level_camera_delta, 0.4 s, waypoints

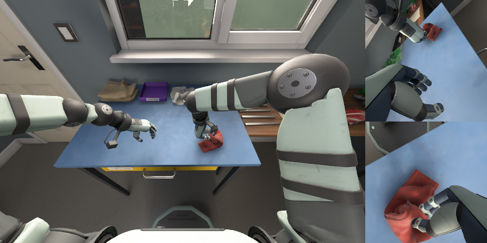R 132 476 326, 76 64 12, -63 77 -10, 4, tips 14 25 105, 20 42 105, 4 42 106, -11 39 102. L -153 440 290, 1 100 1, -91 1 -43, 36, tips 13 -15 104, 18 -64 105, 3 -63 105, -11 -64 102. Base. Head 0 49. Camera 1328, 0 75 66, 100 0 0

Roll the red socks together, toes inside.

R500496495500493501496t500517495i497490495m500495497r500500500 L500500500500500500501t500501500i500500500m500500500r500500500 B500500500 E504501
